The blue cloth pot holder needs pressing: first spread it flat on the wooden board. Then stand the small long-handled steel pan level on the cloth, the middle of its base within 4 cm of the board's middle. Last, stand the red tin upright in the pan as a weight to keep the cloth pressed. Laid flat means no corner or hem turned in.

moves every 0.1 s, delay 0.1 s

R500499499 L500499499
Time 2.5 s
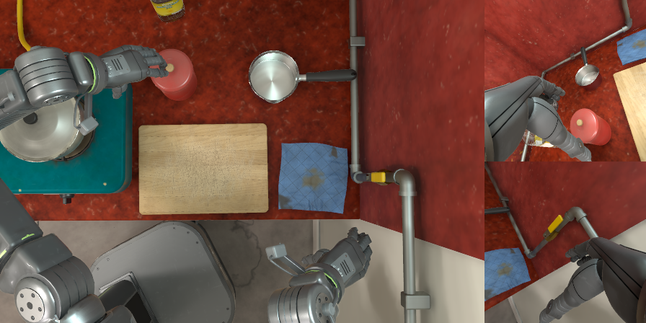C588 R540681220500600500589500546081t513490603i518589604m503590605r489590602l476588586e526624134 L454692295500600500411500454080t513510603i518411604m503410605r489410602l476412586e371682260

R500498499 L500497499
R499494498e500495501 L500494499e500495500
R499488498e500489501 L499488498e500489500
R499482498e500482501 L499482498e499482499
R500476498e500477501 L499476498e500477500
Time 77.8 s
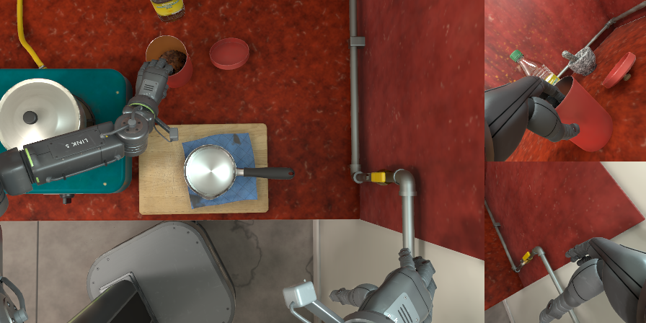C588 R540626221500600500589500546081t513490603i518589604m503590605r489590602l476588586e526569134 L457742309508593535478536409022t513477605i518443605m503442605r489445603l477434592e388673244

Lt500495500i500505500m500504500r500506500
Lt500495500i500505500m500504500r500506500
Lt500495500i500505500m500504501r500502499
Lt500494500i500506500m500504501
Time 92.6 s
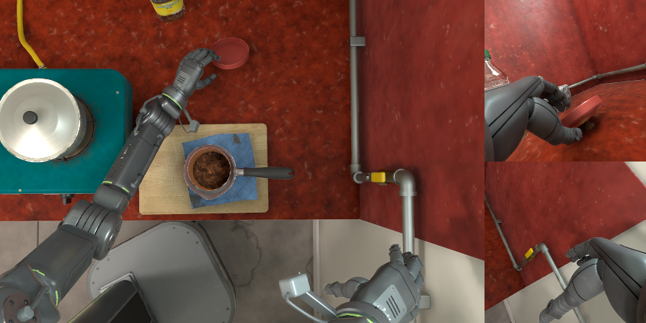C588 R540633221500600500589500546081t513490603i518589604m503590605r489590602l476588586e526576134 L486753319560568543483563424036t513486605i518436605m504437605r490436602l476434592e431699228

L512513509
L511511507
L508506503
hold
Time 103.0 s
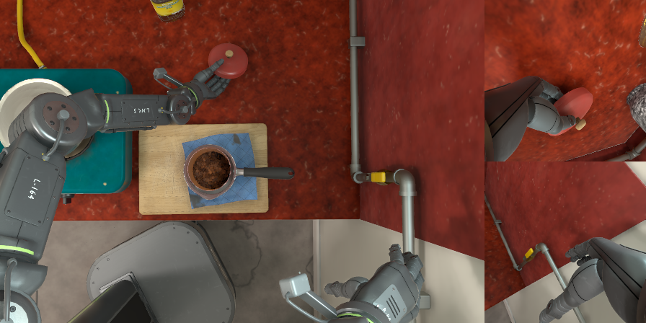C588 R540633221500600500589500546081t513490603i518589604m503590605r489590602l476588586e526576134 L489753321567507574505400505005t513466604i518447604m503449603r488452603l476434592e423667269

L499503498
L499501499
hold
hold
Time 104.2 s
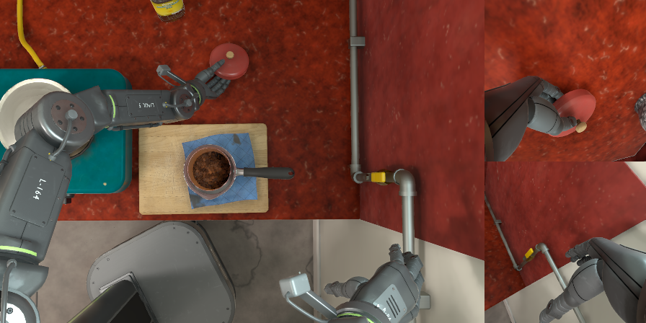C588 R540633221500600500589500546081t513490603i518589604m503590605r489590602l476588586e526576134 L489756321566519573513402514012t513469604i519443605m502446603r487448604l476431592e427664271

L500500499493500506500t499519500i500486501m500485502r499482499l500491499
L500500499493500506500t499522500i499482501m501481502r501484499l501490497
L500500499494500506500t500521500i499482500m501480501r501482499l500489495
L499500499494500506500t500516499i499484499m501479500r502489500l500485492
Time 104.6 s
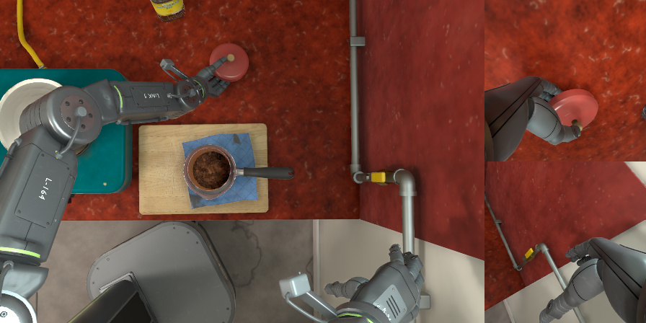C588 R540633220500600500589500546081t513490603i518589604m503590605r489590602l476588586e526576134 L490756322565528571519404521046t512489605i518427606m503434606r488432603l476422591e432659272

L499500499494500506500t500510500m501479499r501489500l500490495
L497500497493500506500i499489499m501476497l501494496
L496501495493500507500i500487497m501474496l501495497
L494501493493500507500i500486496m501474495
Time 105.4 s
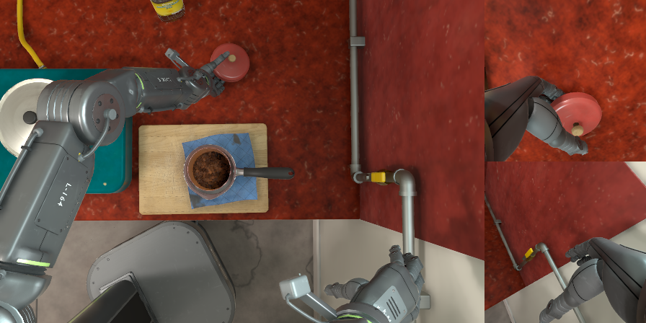C588 R540633220500600500589500546081t513490603i518589604m503590605r489590602l476588586e526576134 L489754321560546566531411534074t512502605i517415606m504414605r489418602l476412586e443649274

L494502493494500506500m500482494l500504502e505497500
L494502492495500505500m500484495r501501500l500504502e502498500
L493503490m499486496l500504502e498500501
L492503489m499487497
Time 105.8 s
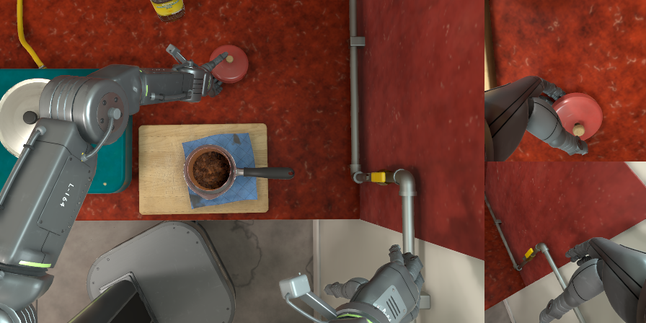C588 R540633220500600500589500546081t513490603i518589604m503590605r489590602l476588586e526576134 L487754319556554563536416540078t512502605i518412605m504410603r490418602l476417588e444647275

L491503489i501492497m499489498
L490503489r500501499
L491503490i500493497m499490499
L493503492m500491499
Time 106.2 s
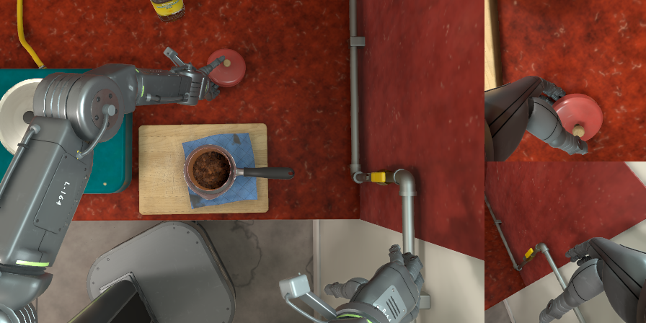C588 R540633220500600500589500546081t513490603i518589604m503590605r489590602l476588586e526576134 L485754317556554562537416540077t512502605i518413605m503411604r490419602l477418589e442646276

Lm500491499
Li500493497m500491498
Li500493498m500492499r499500501
L498502497
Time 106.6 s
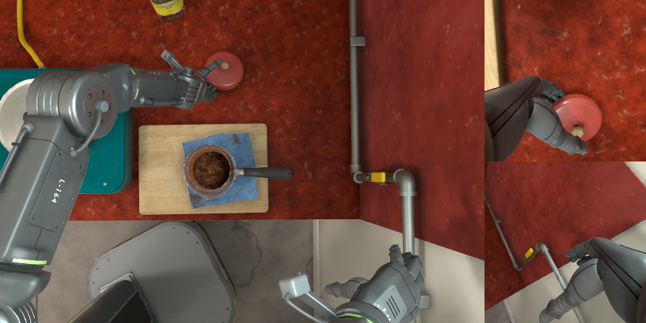C588 R540633220500600500589500546081t513490603i518589604m503590605r489590602l476588586e526576134 L484754316556554562537416540076t512502605i518413604m503413605r490419602l477418589e441646276

Lm500493499
Li500494498
Lm500493498
Lm500494499
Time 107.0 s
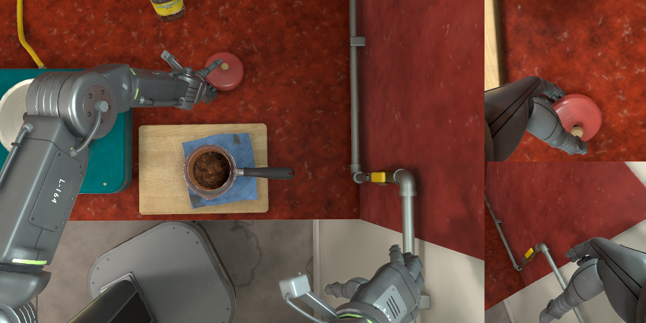C588 R540633220500600500589500546081t513490603i518589604m503590605r489590602l476588586e526576134 L484754316556554562537416540076t512502605i518414605m503413606r489419602l477418589e441646276

Lm500494499r501501500
Lm500495499
hold
Lm500496499
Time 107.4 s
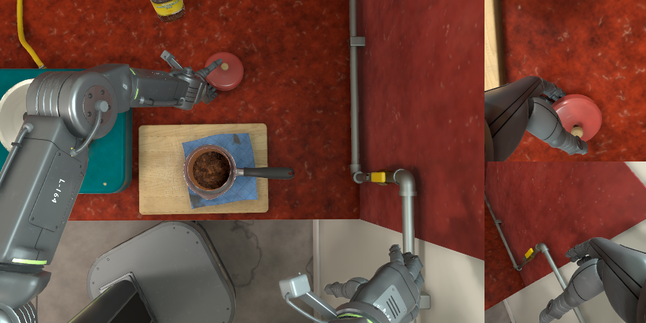C588 R540633220500600500589500546081t513490603i518589604m503590605r489590602l476588586e526576134 L484754316556554562537416540075t512502605i518414605m503413605r490419602l477418589e441646276

hold
hold
Lm500497499
hold
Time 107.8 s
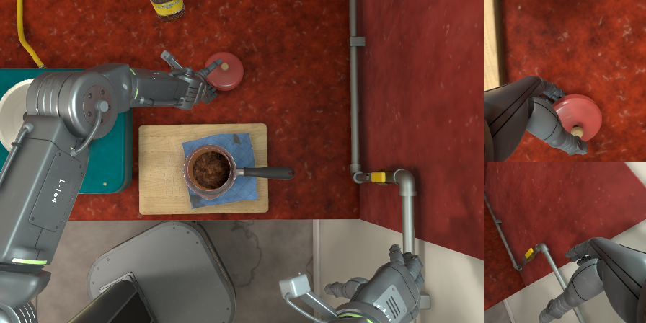C588 R540633220500600500589500546081t513490603i518589604m503590605r489590602l476588586e526576134 L484754316556555562537416540075t512502605i518414605m503413605r490419602l477418589e441646276

Lm500498499
hold
hold
Lm501499500
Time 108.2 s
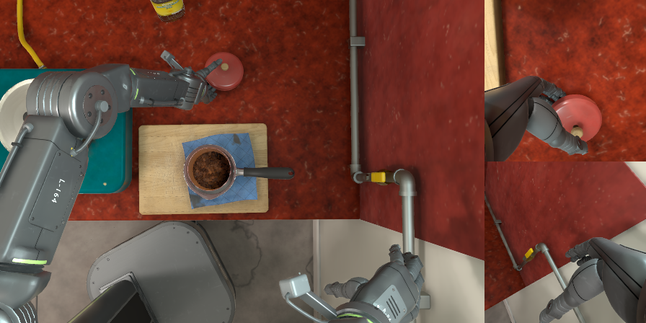C588 R540633220500600500589500546081t513490603i518589604m503590605r489590602l476588586e526576134 L484754316556555562537416540075t512502605i517415605m503413604r490419602l477418589e441646276

Lr499501500
Lm501500501
hold
Lm500501501
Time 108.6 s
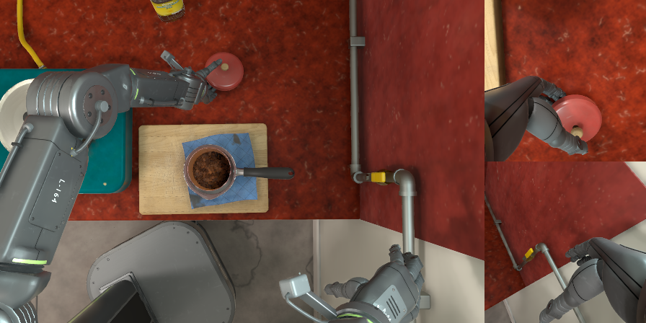C588 R540633220500600500589500546081t513490603i518589604m503590605r489590602l476588586e526576134 L484754316556555562537416540075t512502605i518415605m504414605r489419602l477418589e441646276

hold
hold
Lm500501500r501500500
Lm500502500
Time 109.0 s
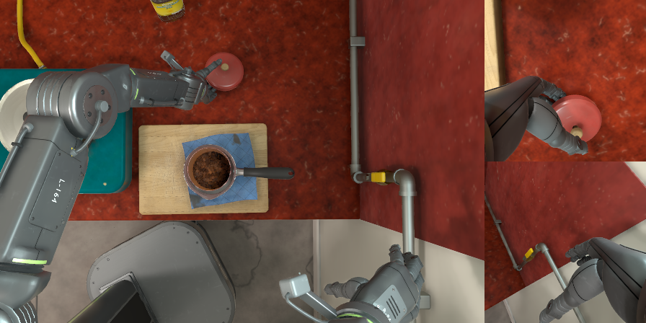C588 R540633220500600500589500546081t513490603i518589604m503590605r489590602l476588586e526576134 L484754316556555562537416540074t512502605i517415605m504414606r489419602l477418589e441646276

Lm500504500
Li501492497m500504500
hold
hold
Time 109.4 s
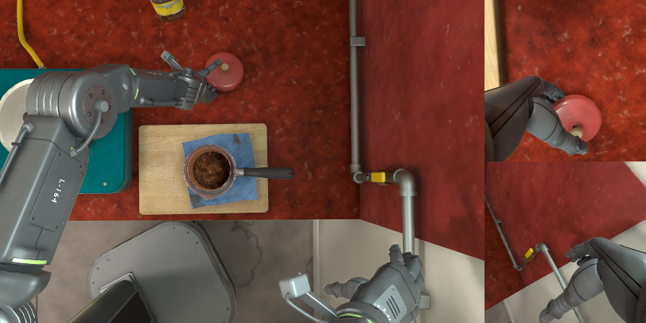C588 R540633220500600500589500546081t513490603i518589604m503590605r489590602l476588586e526576134 L484755316556555562537416540073t512502605i518415605m504418606r490419602l477418589e441646276

L498500498498500502500e503500499
L498499497496500504500r500500499
L496499495494500505500
L495500493493500506500
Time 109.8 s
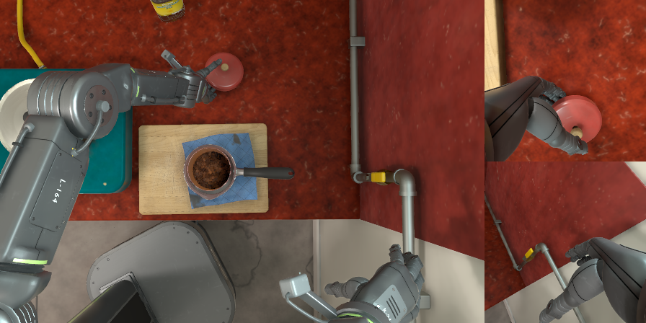C588 R540633221500600500589500546081t513490603i518589604m503590605r489590602l476588586e526576134 L483755315554559560540419543073t512502605i518413605m504419606r490419601l477418589e441645276

L493500491493500506500
L493501489493500506500r500500501
L492501489493500506500
L492502489493500506500i500496499e491506500
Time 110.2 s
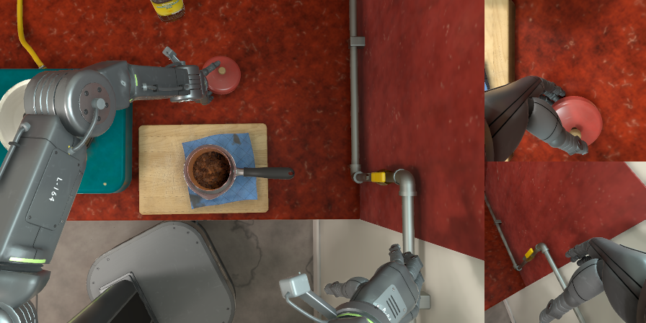C588 R539633221500600500589500546081t513490603i518589604m503590605r489590602l476588586e526576134 L482755313550566556544425549074t512502605i518412604m504419606r490418602l477418589e439646276

L492502490493501506500e492509500
L493502491493501506500i500497499e494509499
Li500497499e496505498
L497500496i500497499
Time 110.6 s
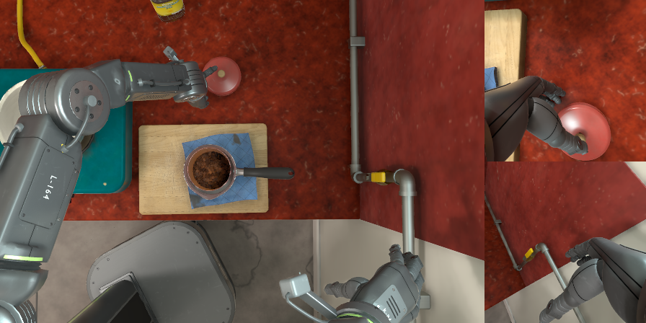C588 R540633221500600500589500546081t513490603i518589604m503590605r489590602l476588586e526576134 L479756310546573550549432554073t512502605i518412605m504419606r490419602l477418589e437647276

Li500498499
hold
hold
L499499499500499500500t500501500i499500500l500498499
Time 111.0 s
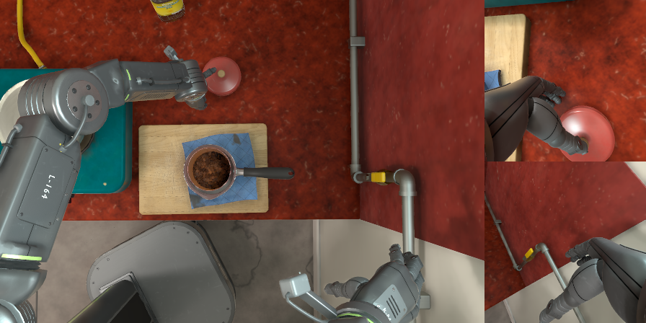C588 R540633221500600500589500546081t513490603i518589604m503590605r489590602l476588586e526576134 L479756310545574549550433555073t512502605i518413605m504419606r490419602l477418589e436647276

L499496499499497498500t500495500i499508501m499506500r500506500l500502501
L500493498498494496500t500490500i500514501m499511500r500511500l500507503
L500490498497489493500t500490500i500513501m500511500r500512500e482500503
L500489498496484490500t500491500i500511500m500511500r500511500l501510502e477503503
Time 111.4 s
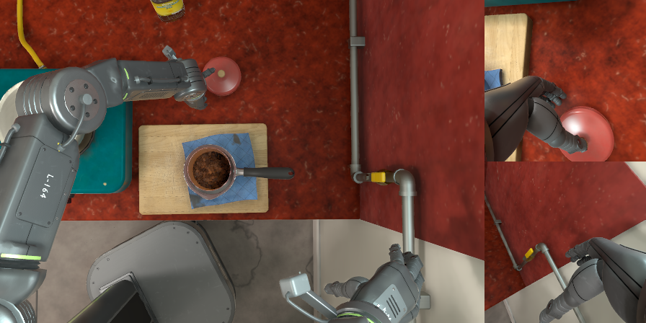C588 R540633221500600500589500546081t513490603i518589604m503590605r489590602l476588586e526576134 L479755310545574551544433559055t512494605i518425606m503428606r490429602l476423591e434647277

L499489499495481488500t500492500i500510500m500505500r500505500l500508501
L499489499494480487500t500498500m500504500r500503500l500504500
L500489499494480486500t500498500l500503499
L500489498494480486500
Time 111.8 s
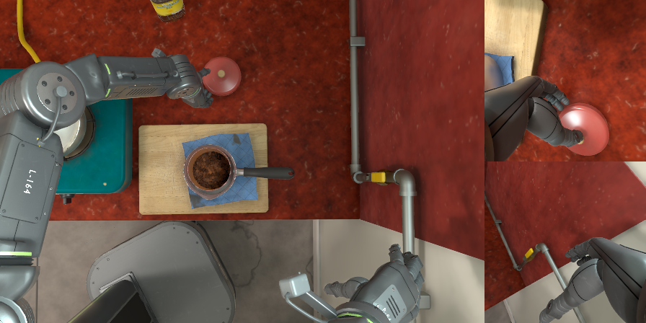C588 R540633221500600500589500546081t513490603i518589604m503590605r489590602l476588586e526576134 L479751310543571556520432571041t512489605i518435606m503434606r490434602l477431592e426647278

L501489498494480486500t500493499i500504499m500503499l500502500
L501489498494480487500t500500499i500501500m500501500
L501490499494480487500t500499500
L502491499494480487500m500499500
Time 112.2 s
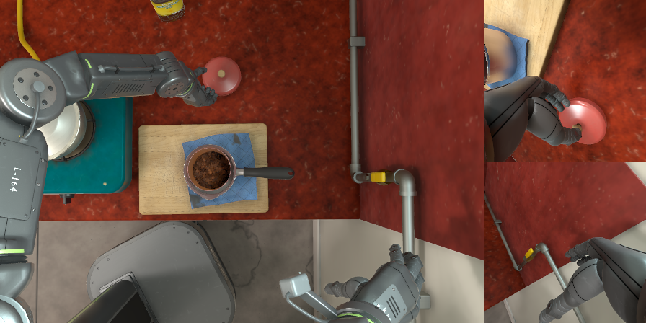C588 R540633221500600500589500546081t513490603i518589604m503590605r489590602l476588586e526576134 L479748310540569561492437577037t512486604i518436606m503436605r490434602l477433592e420645278

L503491500494480487500
L504492500494480486500
L505493500494480486500
L506494501494480487500
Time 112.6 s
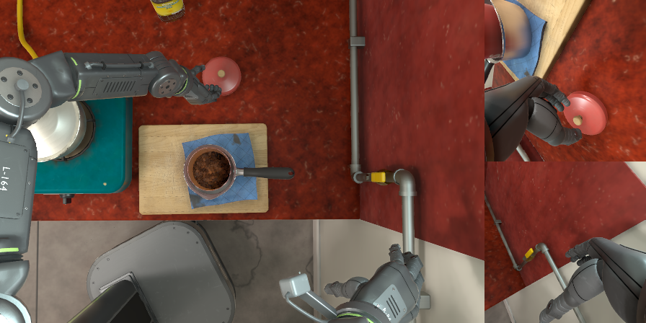C588 R540633221500600500589500546081t513490603i518589604m503590605r489590602l476588586e526576134 L480746311536568564468444577037t512486605i518436606m503435605r490434602l477433592e416646278

L506496502494480487500
L507497502494480487500
L506499502494480487500
L507500501494480486500
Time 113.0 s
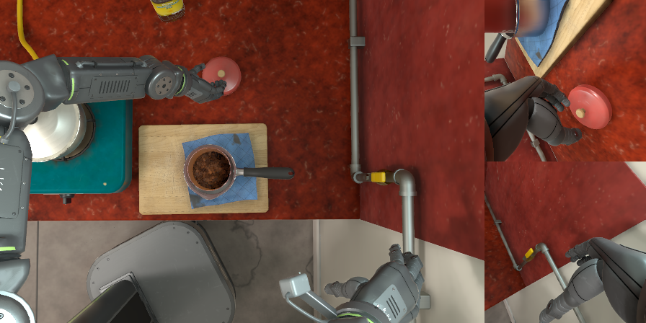C588 R540633221500600500589500546081t513490603i518589604m503590605r489590602l476588586e526576134 L482745312530567567440458569037t512486605i518436606m503435605r490434602l477433592e413649276

L506501501494480486500
L506501501495479487500
L505501501495479487500
L506501501494480487500
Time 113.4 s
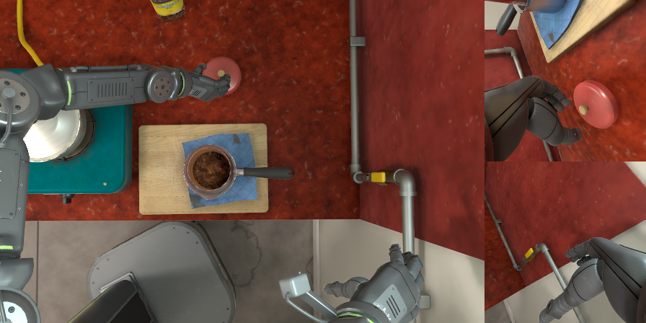C588 R540633221500600500589500546081t513490603i518589604m503590605r489590602l476588586e526576134 L484746313524568569420473554037t512486605i518436606m503435605r490434602l477433592e410654274

L505502501494480487500
L504502502494480486500
L504502501495479486500
L503502501494480487500
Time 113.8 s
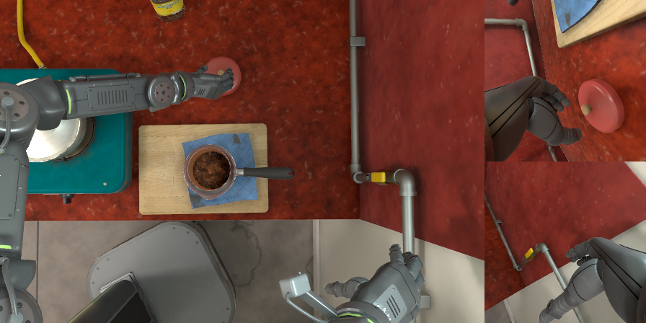C588 R540633221500600500589500546081t513490603i518589604m503590605r489590602l476588586e526576134 L486747314518570569407490535037t512486605i518436606m503435605r490434602l477433592e407662270

L504501501492481488500
L504501501489482488500
L504501502487483488500
L503501502485484488500
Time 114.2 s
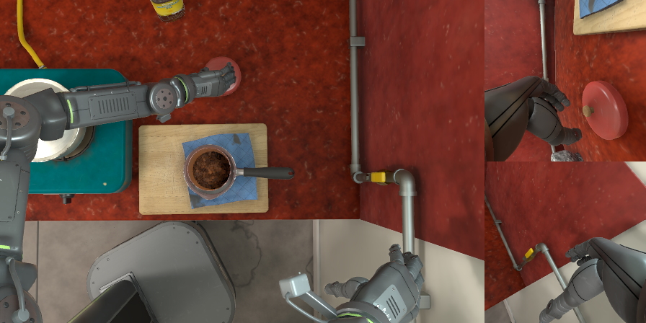C588 R540633221500600500589500546081t513490603i518589604m503590605r489590602l476588586e526576134 L487748314514574565402504517037t512486605i518436606m503435605r490434602l477433592e407667267

L503500502484485488500
L503500501484485489500
L503500502484485489500
L502500502484485489500
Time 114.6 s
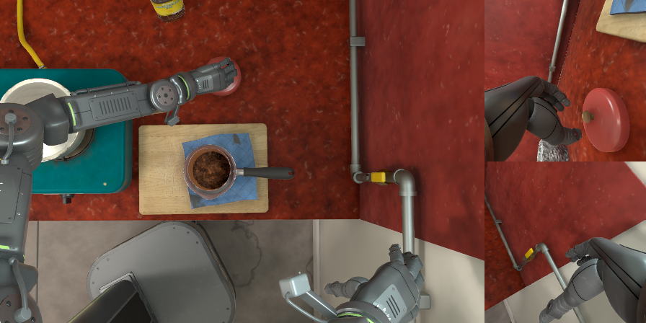C588 R540633221500600500589500546081t513490603i518589604m503590605r489590602l476588586e526576134 L488749315514583553402519497037t512486605i518436606m503435605r490434602l477433592e407669265

L502500501484485488500
L501500501484485488500
L501499502484485488500
L501499502484485489500e503503499
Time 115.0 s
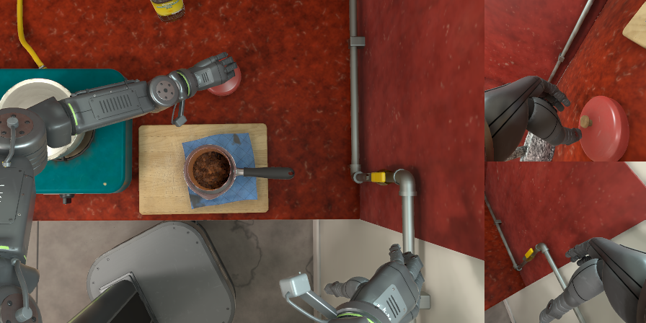C588 R540633221500600500589500546081t513490603i518589604m503590605r489590602l476588586e526576134 L489749315518590539407529475037t512486605i518436606m503435605r490434602l477433592e407672263

L500500502484485489500
L500500501484485489500e503501500
L500500501486487490500
L500499500489489492500
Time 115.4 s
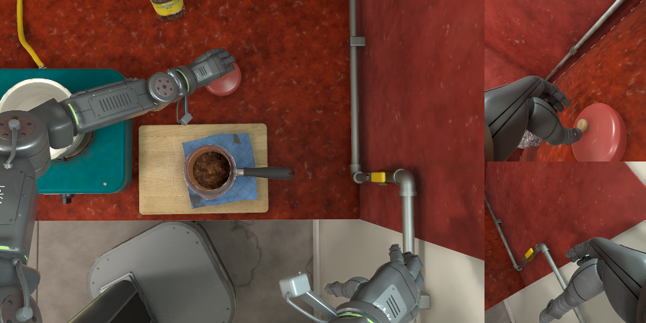C588 R540633221500600500589500546081t513490603i518589604m503590605r489590602l476588586e526576134 L489750316524594525418534454037t512486605i518436606m503435605r490434602l477433592e408673263

L500499500493493495500
hold
hold
hold
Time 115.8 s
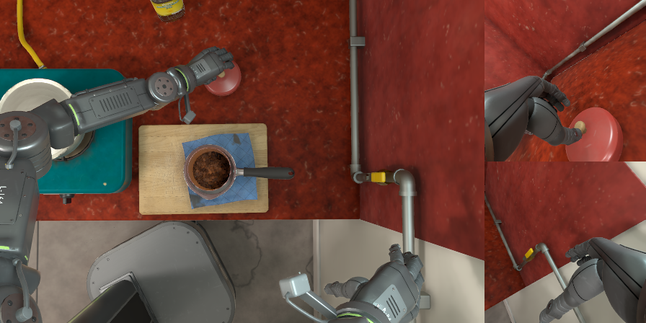C588 R540633221500600500589500546081t513490603i518589604m503590605r489590602l476588586e526576134 L489750316528594520424534445037t512486605i518436606m503435605r490434602l477433592e408673263

hold
L500498498
L502497497500501499500
L505495496499503498500
